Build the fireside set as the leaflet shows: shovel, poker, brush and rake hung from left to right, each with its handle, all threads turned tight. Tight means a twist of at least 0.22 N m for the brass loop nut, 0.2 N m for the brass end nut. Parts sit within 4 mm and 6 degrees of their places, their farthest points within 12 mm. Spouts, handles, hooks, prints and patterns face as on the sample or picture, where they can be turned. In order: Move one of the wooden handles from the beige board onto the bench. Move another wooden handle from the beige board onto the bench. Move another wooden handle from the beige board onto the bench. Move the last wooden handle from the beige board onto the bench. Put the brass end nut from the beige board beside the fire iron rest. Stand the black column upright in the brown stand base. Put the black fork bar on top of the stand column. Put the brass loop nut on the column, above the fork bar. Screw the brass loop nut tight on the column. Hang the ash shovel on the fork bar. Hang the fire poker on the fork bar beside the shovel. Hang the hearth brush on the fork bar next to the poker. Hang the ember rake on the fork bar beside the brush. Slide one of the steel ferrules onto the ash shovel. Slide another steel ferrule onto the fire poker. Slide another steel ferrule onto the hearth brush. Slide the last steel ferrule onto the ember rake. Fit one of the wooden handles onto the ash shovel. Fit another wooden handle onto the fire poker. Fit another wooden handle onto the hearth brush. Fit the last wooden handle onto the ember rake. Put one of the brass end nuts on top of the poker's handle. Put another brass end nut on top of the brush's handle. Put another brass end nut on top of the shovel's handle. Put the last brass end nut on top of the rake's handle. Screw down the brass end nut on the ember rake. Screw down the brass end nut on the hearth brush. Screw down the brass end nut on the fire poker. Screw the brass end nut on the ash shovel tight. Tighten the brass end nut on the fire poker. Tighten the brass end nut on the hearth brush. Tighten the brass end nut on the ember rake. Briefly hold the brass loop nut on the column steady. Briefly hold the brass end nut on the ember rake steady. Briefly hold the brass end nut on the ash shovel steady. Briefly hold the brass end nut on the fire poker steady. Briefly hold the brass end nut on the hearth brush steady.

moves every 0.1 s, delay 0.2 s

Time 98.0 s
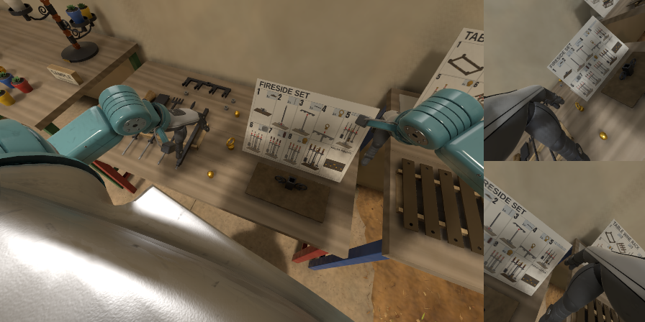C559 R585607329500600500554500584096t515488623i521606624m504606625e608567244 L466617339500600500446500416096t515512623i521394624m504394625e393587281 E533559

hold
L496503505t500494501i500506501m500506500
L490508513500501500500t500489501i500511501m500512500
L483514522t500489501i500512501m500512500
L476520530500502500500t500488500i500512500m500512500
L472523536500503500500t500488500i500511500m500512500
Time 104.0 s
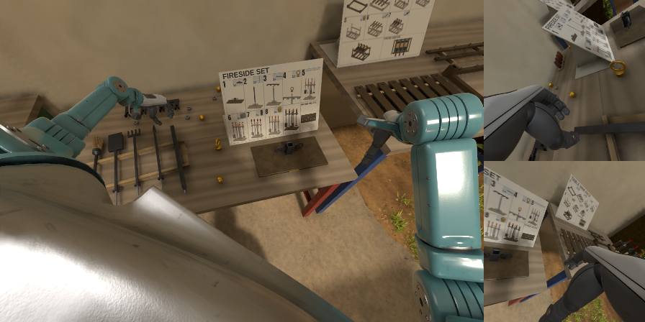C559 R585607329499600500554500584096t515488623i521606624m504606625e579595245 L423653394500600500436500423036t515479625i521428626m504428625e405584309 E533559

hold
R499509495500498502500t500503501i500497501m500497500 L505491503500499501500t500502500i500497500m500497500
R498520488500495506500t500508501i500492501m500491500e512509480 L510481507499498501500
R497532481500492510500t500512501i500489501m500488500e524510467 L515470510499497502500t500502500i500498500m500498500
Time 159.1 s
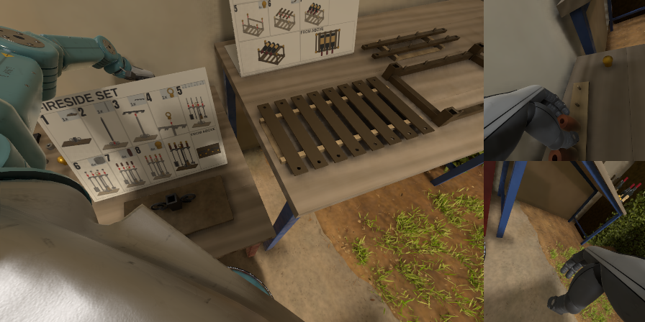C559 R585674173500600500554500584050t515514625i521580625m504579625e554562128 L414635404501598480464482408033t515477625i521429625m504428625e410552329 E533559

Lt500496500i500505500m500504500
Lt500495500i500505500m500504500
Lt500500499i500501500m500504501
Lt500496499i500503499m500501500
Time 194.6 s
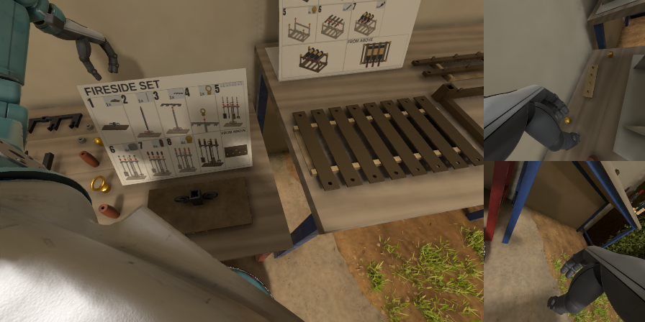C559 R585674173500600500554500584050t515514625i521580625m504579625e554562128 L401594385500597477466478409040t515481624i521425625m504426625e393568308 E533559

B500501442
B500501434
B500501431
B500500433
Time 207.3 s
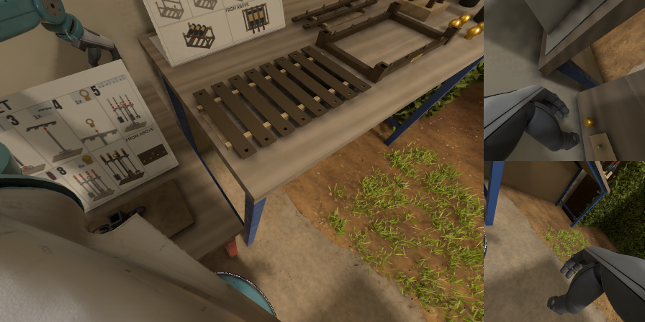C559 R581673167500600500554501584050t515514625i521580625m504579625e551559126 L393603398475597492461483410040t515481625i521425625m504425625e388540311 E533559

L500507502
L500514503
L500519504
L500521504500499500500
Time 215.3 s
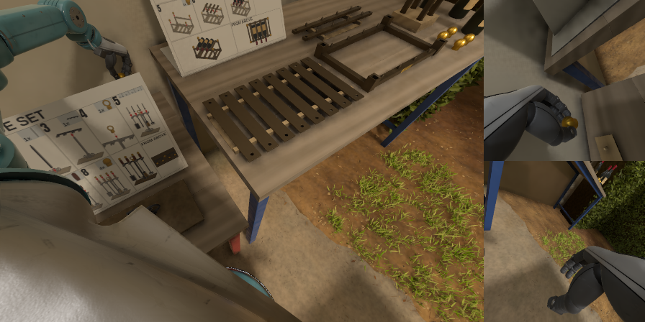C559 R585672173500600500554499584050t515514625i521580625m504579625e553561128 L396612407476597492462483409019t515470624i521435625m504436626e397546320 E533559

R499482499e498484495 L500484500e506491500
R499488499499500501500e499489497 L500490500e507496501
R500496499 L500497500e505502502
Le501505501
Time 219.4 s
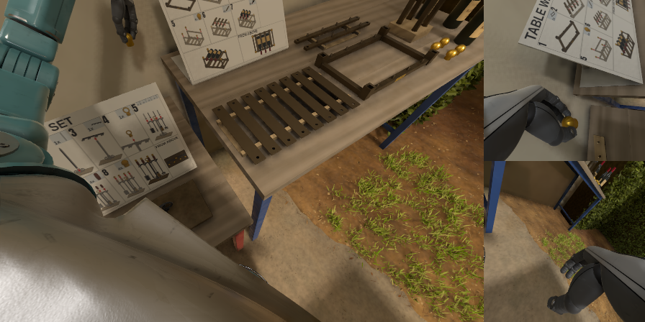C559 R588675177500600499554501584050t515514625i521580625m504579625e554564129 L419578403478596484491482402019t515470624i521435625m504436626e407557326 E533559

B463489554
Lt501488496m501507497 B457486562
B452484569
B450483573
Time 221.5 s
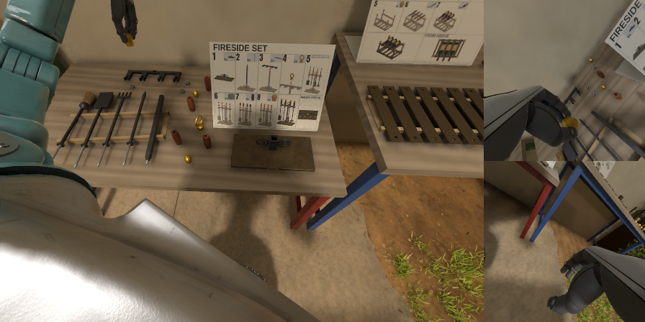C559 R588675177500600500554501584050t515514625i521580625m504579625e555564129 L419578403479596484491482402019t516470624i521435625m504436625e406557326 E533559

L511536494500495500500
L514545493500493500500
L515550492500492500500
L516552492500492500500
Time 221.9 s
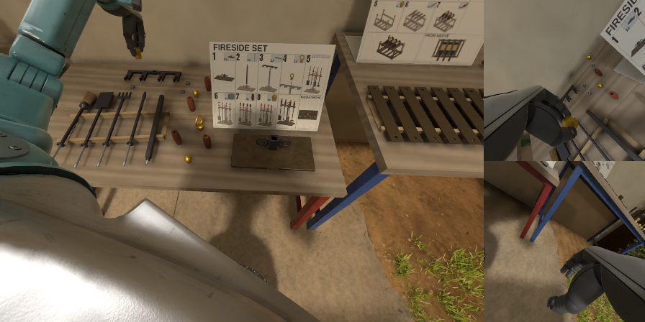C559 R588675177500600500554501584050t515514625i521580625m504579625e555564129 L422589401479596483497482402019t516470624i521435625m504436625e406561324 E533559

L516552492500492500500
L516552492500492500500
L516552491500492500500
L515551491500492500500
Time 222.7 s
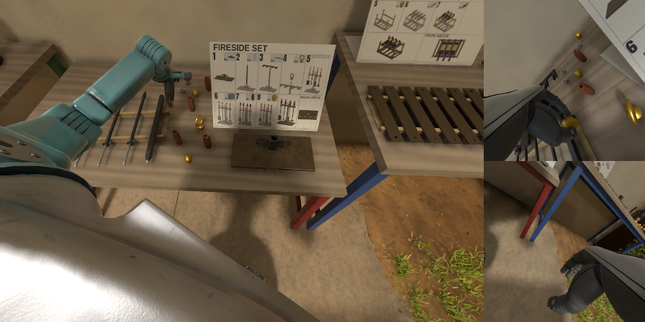C559 R588675177500600500554501584050t515514625i521580625m504579625e555564129 L435632394484596478519481404019t516470624i521435625m504436625e413582317 E533559

L501528500
L501522500
L500512500
hold
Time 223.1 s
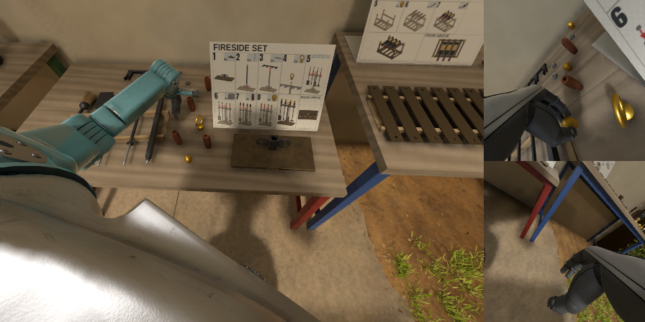C559 R588675177500600500554501584050t515514625i521580625m504579625e555564129 L437647393484596478521481404019t516470624i521435625m504436625e418587315 E533559

L500500500501500501500t500488497i499508497m500506498
L500499500
L500499500500500500500
L500499500
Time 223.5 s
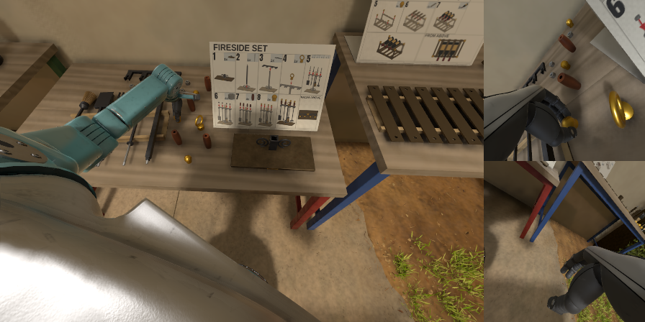C559 R588675177500600500554501584050t515514625i521580625m504579625e555564130 L437649393484596479521482404019t516470624i521436625m504436625e419588315 E533559

L500500500
L500505500500500499500
L500510500501500499500
L500511500501500499500
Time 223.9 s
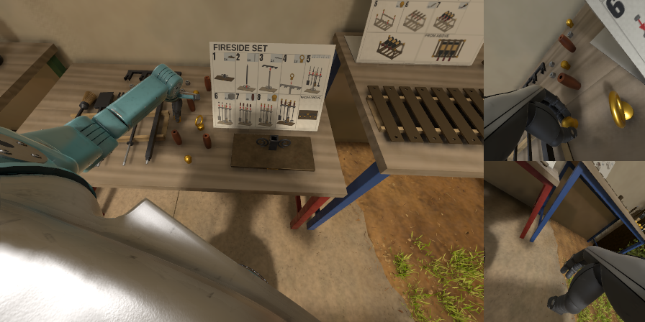C559 R588675177500600500554501584050t515514625i521580625m504579625e555564130 L437649393484596478521482404019t515471624i521436625m504437625e419588315 E533559

L500508501
hold
L501501500t500490498i500505499m500504499
Lt500497500i500502500m500501500
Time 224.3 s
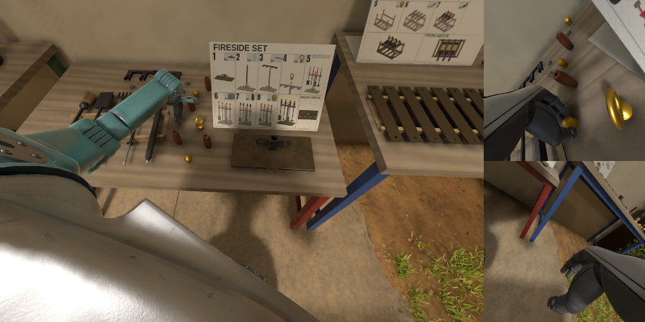C559 R588675177500600500554501584050t515514625i521580625m504579625e555564130 L437653394485597479521482404019t515471624i521436625m504437625e420589314 E533559

Lt500501500i500499500m500499500
Lt500501500i500499500m500499500
Lt500502500i500498500m500498500
Lt500502500i500498500m500498500
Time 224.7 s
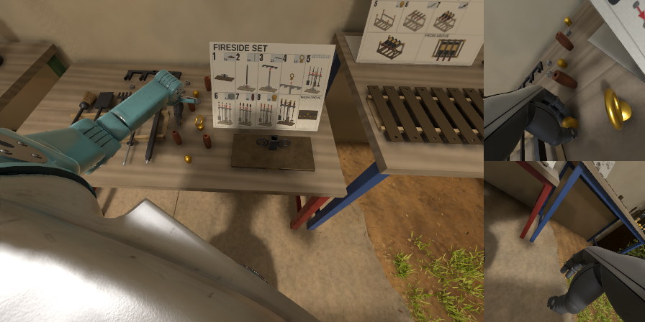C559 R588675177500600500554501584050t515514625i521580625m504579625e555564130 L437653394485597479521483404022t515472625i521435625m504435626e420589314 E533559

Lt500506500i500494500m500493500
Lt500508499i500492500m500491499
Li500494500
Lt500504500
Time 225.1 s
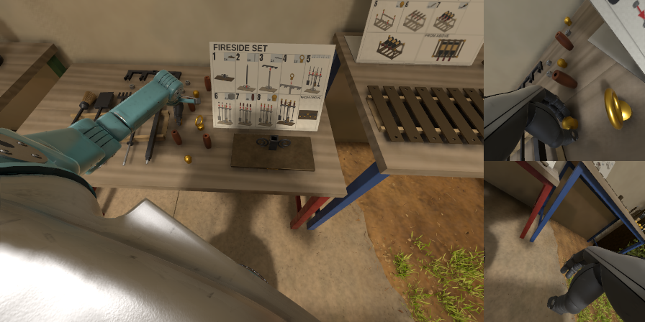C559 R588675177500600500554501584050t515514625i521580625m504579625e555564130 L437653394485597479521482404031t515476625i521430625m504430626e420589314 E533559

Lm500499500
hold
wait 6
L500489500
L499477500500499500500t500497500i500502500m500502500
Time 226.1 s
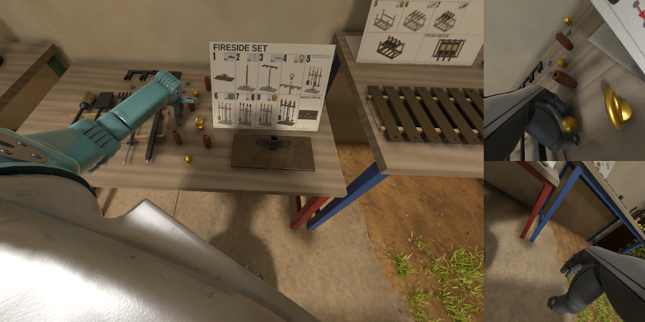C559 R588675177500600500554501584050t515514625i521580625m504579625e555564130 L437653394485597479521482404041t515482625i521426625m504425625e420589314 E533559

L498468499501497500500t500495499i500501500m500501500
L497467498502494499500t500491499i500504500m500502500
L494477496503489499500t500499500i499500500m500500501
L491490496505485498500t500496500i500503500m500502500e492499495
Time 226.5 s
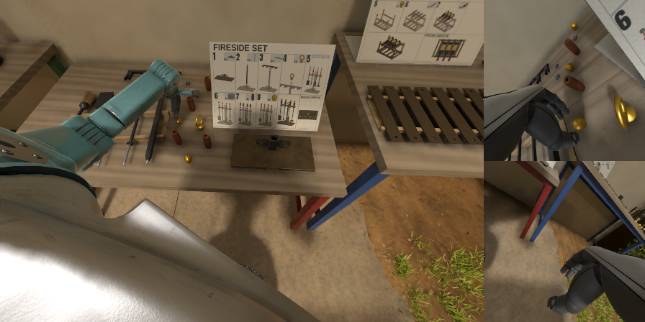C559 R588675177500600500554501584050t515514625i521580625m504579625e555564130 L436643393486597480524484404036t515478624i521427625m504426625e417587314 E533559

L490498495506483498500t500503500i500499500m500501500
L490499494506482498500t500503500
L490500493506482498500
L490499494506482499500
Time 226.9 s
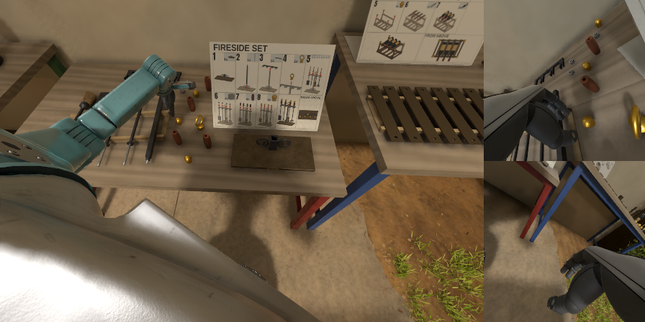C559 R588675177500600500554501584050t515514625i521580625m504579625e555564130 L433639392493599485544490411033t515476624i521429625m504428625e413587312 E533559

L491499494506482499500
L491499494506482498500
L490499494506482498500
L490499494506482499500
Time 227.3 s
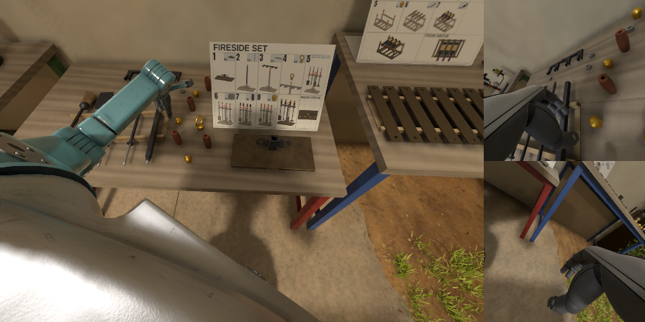C559 R588675177500600500554501584050t515514625i521580625m504579625e555564130 L429638389498600493566496425036t515478624i521428625m504428625e413590309 E533559

L491499494506482499500
L491499494506483498500
L491499493506483498500
L491499493506482499500
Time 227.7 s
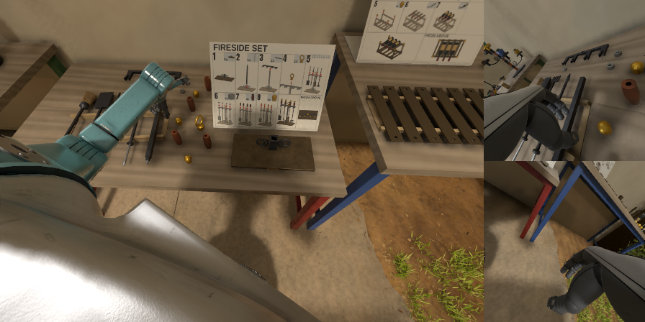C559 R588675177500600500554501584050t515514625i521580625m504579625e555564130 L425638387502600502583500445036t515478624i521428625m504428625e414593306 E533559

L491499494506482499500e503505497
L491498494507482498500e503504497
L491499494507482498500e504505496
L491499494506482499500
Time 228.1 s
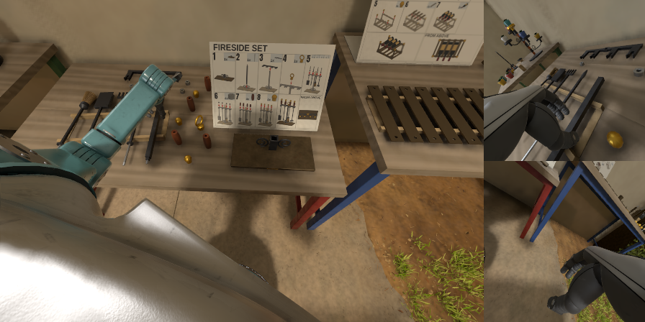C559 R588675177500600500554501584050t515514625i521580625m504579625e554564129 L421637385502599512595502468036t515478624i521428625m504428625e415595303 E533559

L491500494505483499500
L492499494505484499500
L494499495505487499500
L496500497503491499500
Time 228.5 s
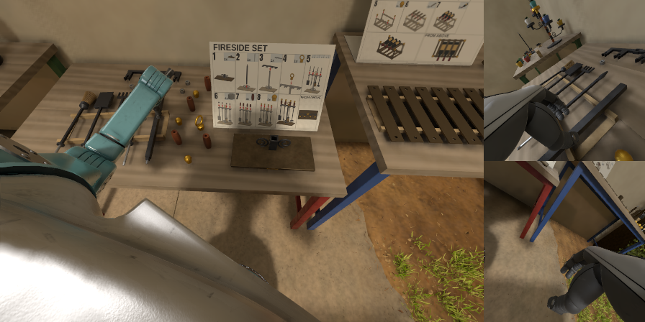C559 R588675177500600500554501584050t515514625i521580625m504579625e555564129 L417637382500598522600501494036t515478624i521428625m504428625e417597302 E533559

L498500499502495500500
hold
L500500500500500500500
hold
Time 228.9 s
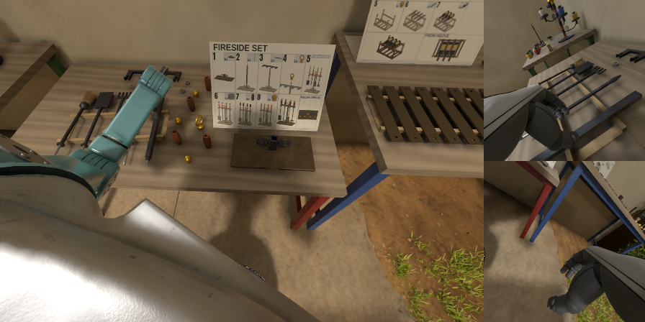C559 R588675177500600500554501584050t515514625i521580625m504579625e555564129 L416636381498597526600500506036t515478624i521428625m504428625e419598301 E533559

L500502500
L501510502
L501518504
L501522506
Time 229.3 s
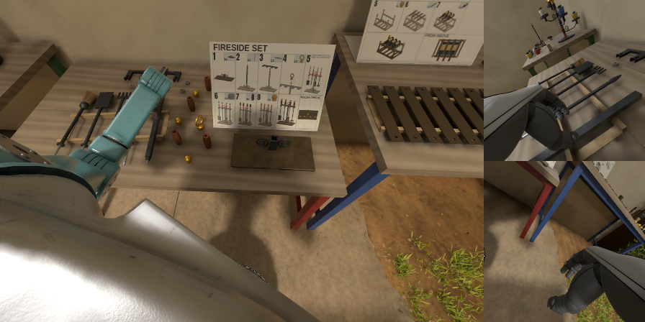C559 R588675177500600500554501584050t515514625i521580625m504579625e555564130 L416637382498597526600500505036t515478624i521428625m504428625e419599301 E533559

L501523506
L500520505
L500516504
L500510503
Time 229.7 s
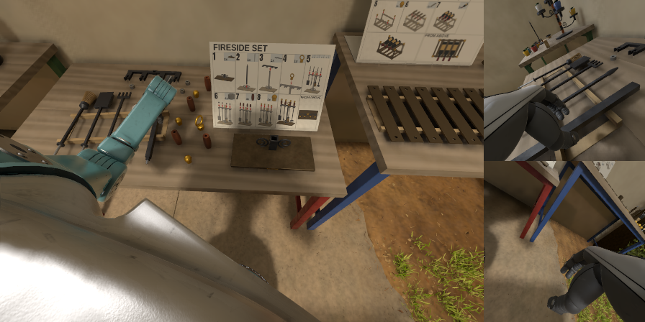C559 R588675177500600500554501584050t515514625i521580625m504579625e555564130 L416646384498597526600500505036t515478624i521428625m504428625e422599302 E533559

hold
hold
Lt500498500i500502500m500503500
Lt500496500i500504500m500505500
Lt500496500i500504500m500505500
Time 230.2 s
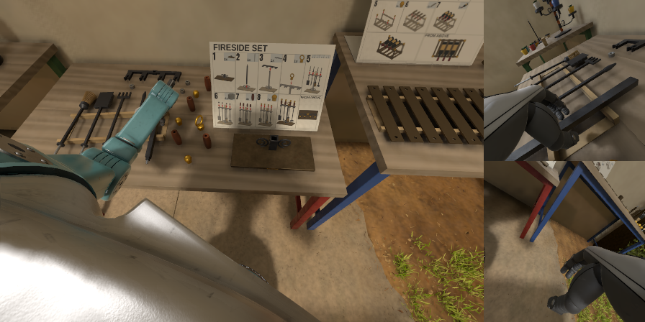C559 R588675177500600500554501584050t515514625i521580625m504579625e555564130 L416650385499597526600500505036t515478624i521428625m504428625e424600303 E533559

Lt500496500i500504500m500505500
Lt500497500i500504500m500505500
Lt500497500i500504500m500505500
Lt500497500i500504500m500505500
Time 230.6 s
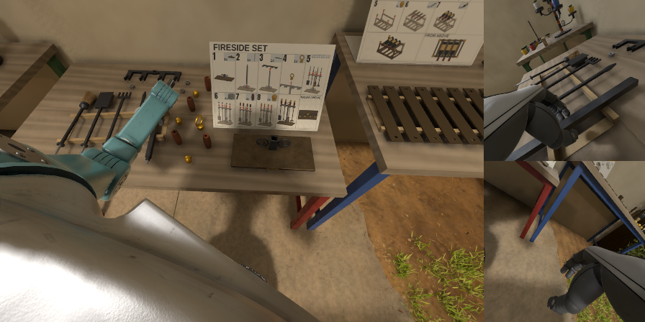C559 R588675177500600500554501584050t515514625i521580625m504579625e555564130 L416650385499597526600500505027t515474624i521432625m504433625e424600303 E533559

Lt500496500i500504500m500505500
Lt500496500i500504500m500501500
Lt500496500i500504500
Lt500496500i500504500
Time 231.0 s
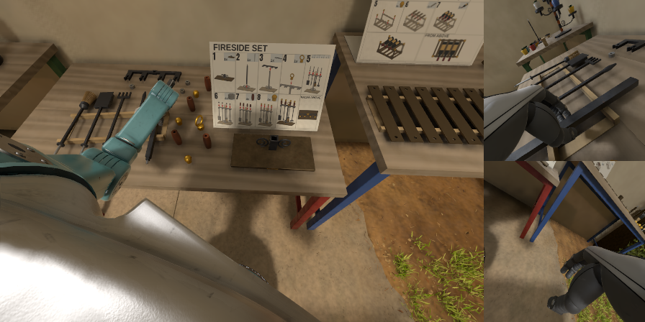C559 R588675177500600500554501584050t515514625i521580625m504579625e555564130 L416650385498597526600500505018t515471624i521437625m504439626e424600303 E533559

Lt500501500i500501500m500501500
Lt501490496i500507497m500505498
Lt502478492i499514495m500509497
Lt503471487i499518492m501510495
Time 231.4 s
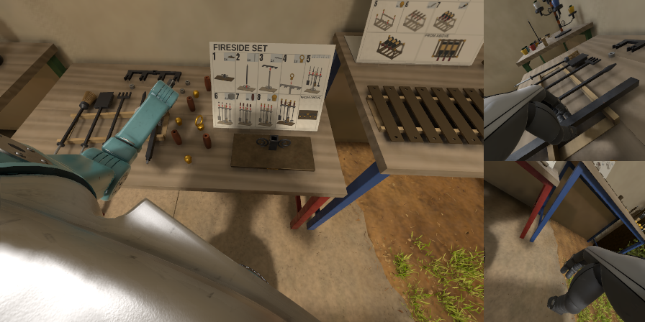C559 R588675177500600500554501584050t515514625i521580625m504579625e555564130 L416650385498597526600500505014t515468624i521440626m504439626e424600303 E533559

Lt503472488
Lt503472488i499518492m501510496
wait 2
L500488500
L500475500e491495502
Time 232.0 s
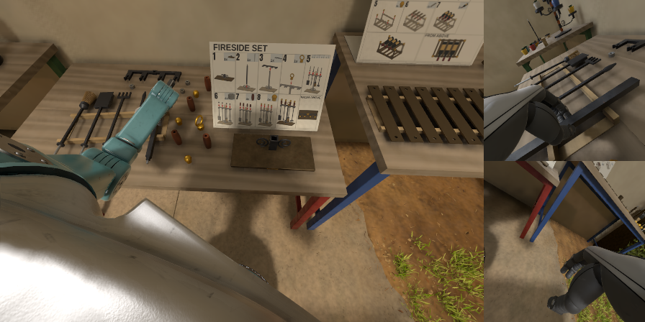C559 R588675177500600500554501584050t515514625i521580625m504579625e555564129 L416650385498597526600500505010t516466624i522441625m505441625e424600303 E533559

L502459500500502500500
L507449499500505501500
L514447499500511503500
L520450498500515505500
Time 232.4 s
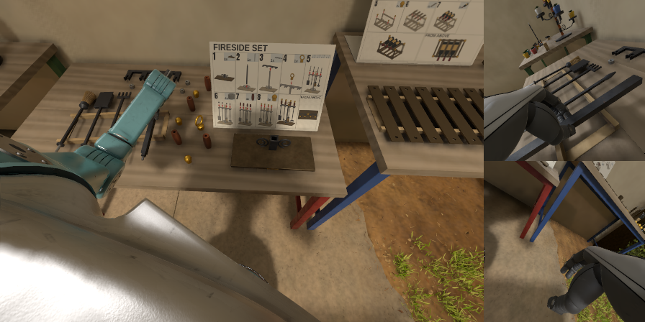C559 R588674177500600500554501584050t515514625i521580625m504579625e555564129 L417638385499597525600500503010t515466624i522441625m505440626e421598303 E533559

L524453498499517505500
L525453498499518505500e490487510
L525454498499519505500e491486511
L525455499500518505500e501492510
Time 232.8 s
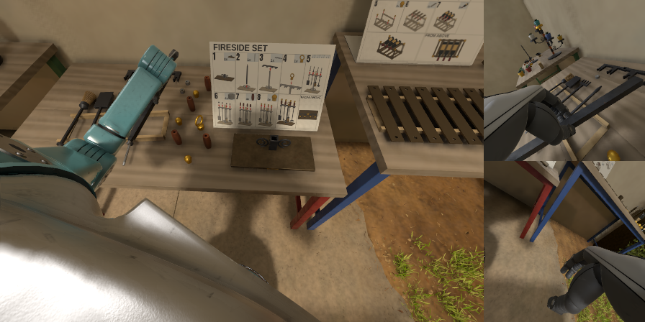C559 R588674177500600499554501584050t515514625i521580625m504579625e555564129 L426618384498597525598507482010t515466624i522442625m505440626e418595305 E533559

L522460499500516505500e526511504
L519466499500514504500e541520501
L519468498500514504500e540515503
L521466499500515505500e533506508
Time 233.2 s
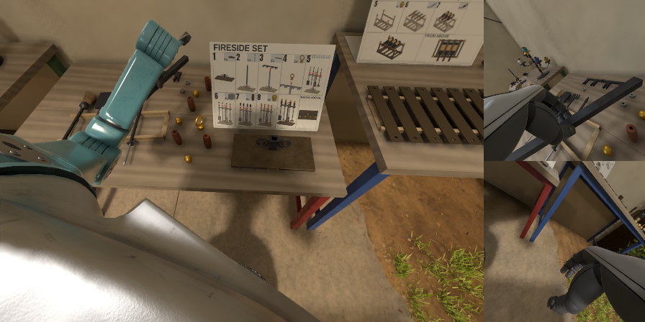C559 R588675177500600499554501584050t515514625i521580625m504579625e555564129 L435601383497597525590514458010t515466624i522442625m505440626e420594309 E533559

L524466500500517506500e529500510
L527470502500518507500t505472488m500511495e527499509
L528476503500518508500e526499507
L528483505500517508500e526501504
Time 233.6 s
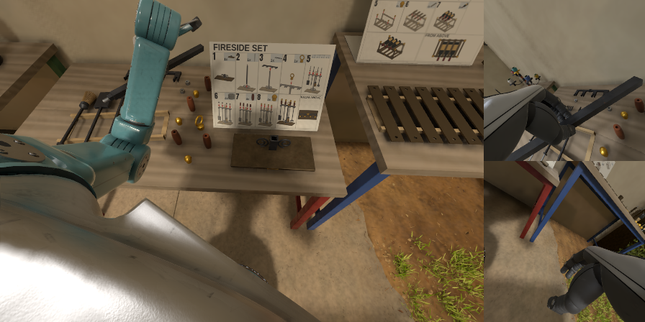C559 R588675177500600499554501584050t515514625i521580625m504579625e555564129 L444588383496596526576520438010t515466624i522442625m505440626e435597311 E533559

L528488506501517508500e526503500
L528495507501517509500e519504497
L528500508502517509500
L529503510502517509500
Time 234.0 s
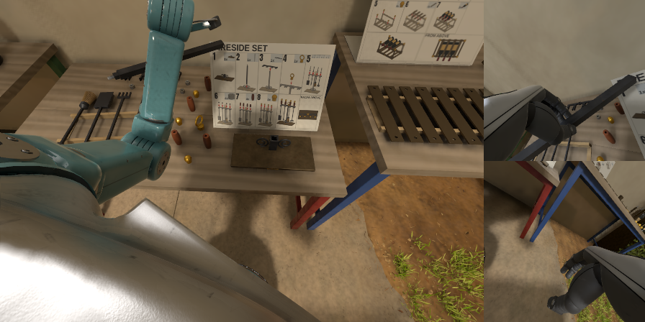C559 R588675177500600499554501584050t515514625i521580625m504579625e555564129 L456582386491595528555528422010t517467624i522442625m504442625e446597313 E533559

L528505510502516509500
L528506510502516509500
L528506509502516509500
L528505507502516510500
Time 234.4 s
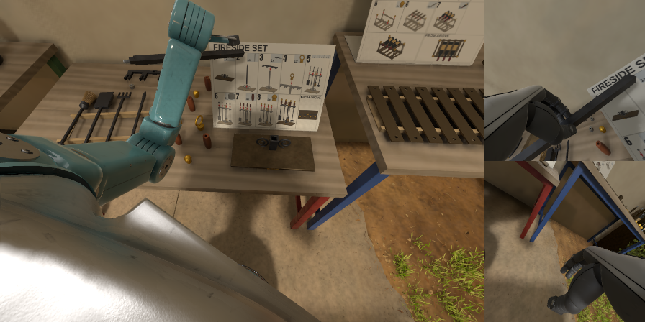C559 R588675177500600499554501584050t515514625i521580625m504579625e555564129 L468584390486593533530536412010t517467624i522442625m504442625e448598312 E533559

L528504505502516510500
L527503503503516510500
L525503500503516510500
L524503497503515510500t502471487m500509495
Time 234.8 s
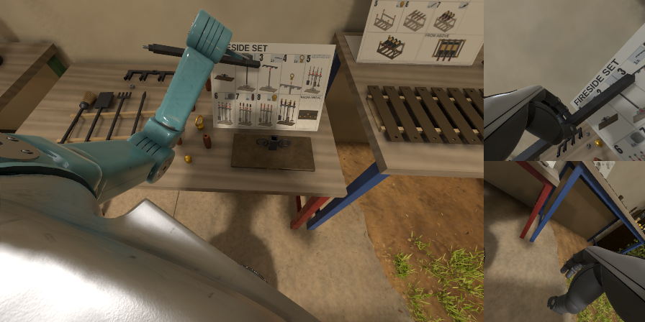C559 R588675177500600499554501584050t515514625i521580625m504579625e555564129 L480587394480590540503541409010t517467624i522442625m504442625e448598312 E533559

L524502495504515511500
L523500493505515511500
L522499490505515511500
L521499488505515511500
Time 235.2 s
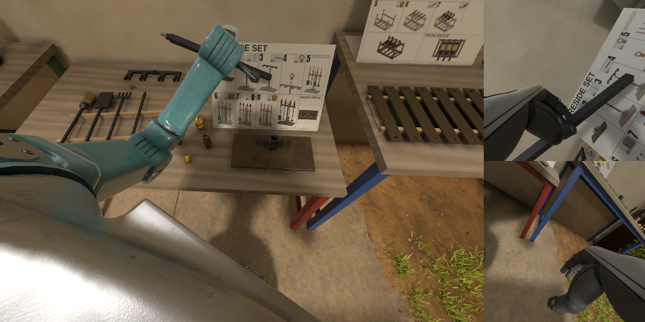C559 R588675177500600499554501584050t515514625i521580625m504579625e555564129 L490588393476584549476544414010t517467624i522442625m504442625e446598312 E533559

L521499487505514511500
L520499487505514511500
L520499487505514511500t501471488
L520499486505514511500
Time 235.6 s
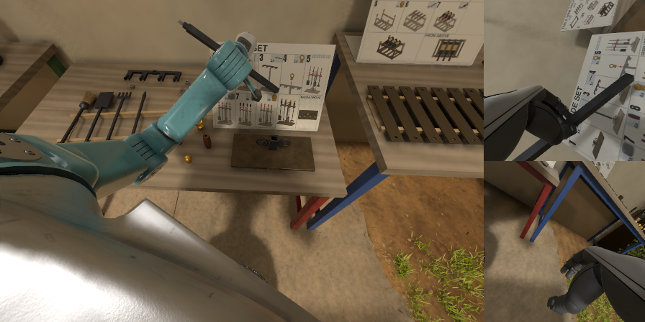C559 R588675177500600499554501584050t515514625i521580625m504579625e555564129 L499589389475575561451544425010t517467624i522442625m504442625e443598312 E533559

L520499486505514512500e492496504
L519499485506514512500e491495505
L518499484507514511500
L517500483507513511500
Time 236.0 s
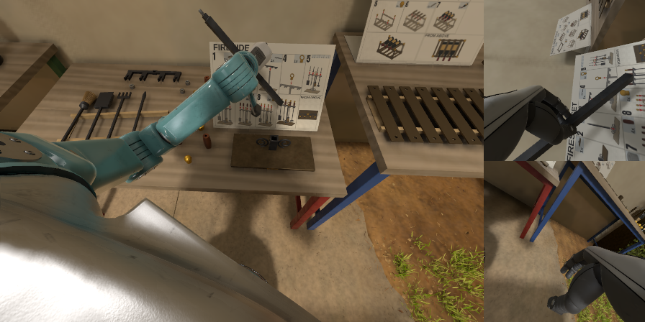C559 R588675177500600499554501584050t515514625i521580625m504579625e555564129 L507589384476566571430539440010t517467624i522442625m504442625e441597313 E533559

L516500483507513511500t500471487
L515500482507513511500
L515500481508513511500
L515500480508513511500
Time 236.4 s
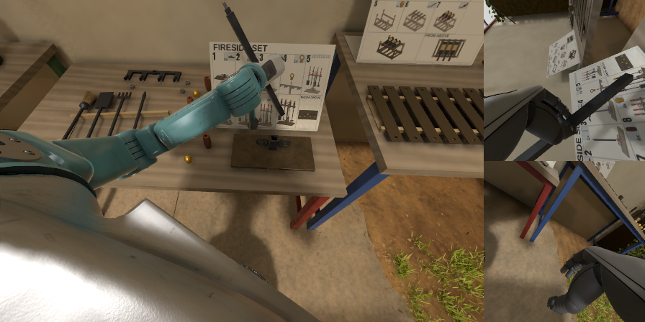C559 R588675177500600500554501584050t515514625i521580625m504579625e555564129 L515589377481554582414531460010t517467624i522441625m504442625e438596313 E533559

L514500480508513511500
L513499481509513511500
L513499481509513511500
L514499481508513511500
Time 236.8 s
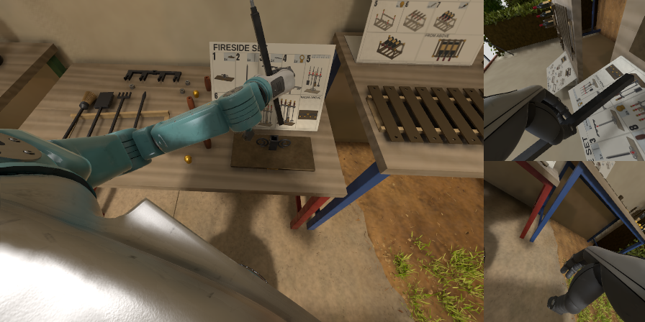C559 R588675177500600499554501584050t515514625i521580625m504579625e555564129 L521589369490542590404520480010t517466624i522441625m504442625e435595314 E533559

L513502481508512511500
L511508483507511510500t499471488
L509513487506508507500
L505517493503505503500
